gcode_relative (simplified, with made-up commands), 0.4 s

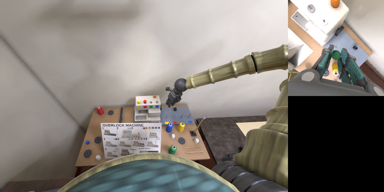R 626 -350 260, 20 6 -98, 30 -95 0, 23. Base. Head -13 46. Camera 129 -20 922, 68 -16 -72, -22 -97 0

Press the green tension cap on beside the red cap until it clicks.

G91 G1 X47.8 Y72.9 Z25.7 A-0.1 B0.0 C-16.4 S11.5
